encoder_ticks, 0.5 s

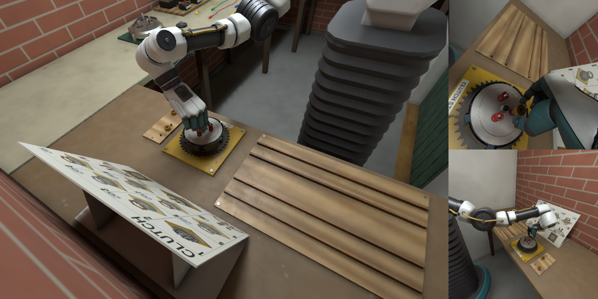R joints 53 25 45 53 -103 -89, 552 -365 86, -1 0 -100, 17 98 0, 12, tips 15 27 124, 15 66 126, 7 43 73, -10 40 66, -22 40 59. Torso joints 424. Base. Camera 917 -17 558, -53 -38 -76, -52 85 -6
2653,2331,2564,2647,875,1030,12,15,27,124,15,66,126,7,43,73,-10,40,66,-22,40,59,424,0,0,2048

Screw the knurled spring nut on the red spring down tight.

2652,2331,2566,2645,877,1033,0,16,39,122,16,54,123,6,43,73,-10,40,65,-21,39,58,424,0,0,2048
